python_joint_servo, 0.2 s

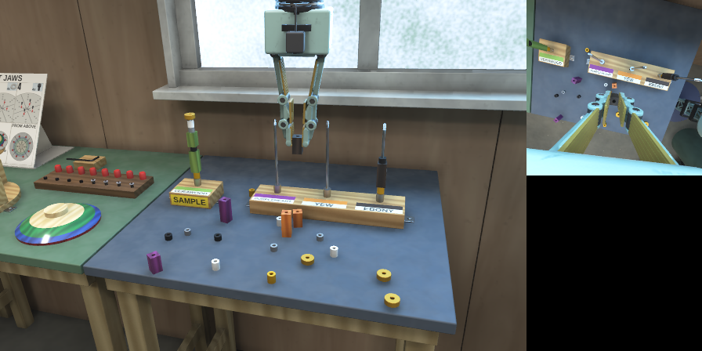R joints 11 32 108 1 38 74, 748 -133 218, 3 0 -100, -100 -7 -3, 19. Torso joints 156. Base. Camera 562 721 515, 27 -87 -41, -96 -28 -5
arm.servo_j([0.187, 0.564, 1.883, 0.015, 0.667, 1.298])
arm.gripper.move(0.019)
torso.move(0.156)
base.move(0.000, 0.000, 0.000)

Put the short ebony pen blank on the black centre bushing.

arm.servo_j([0.229, 0.510, 1.937, 0.003, 0.695, 1.292])
arm.gripper.move(0.012)
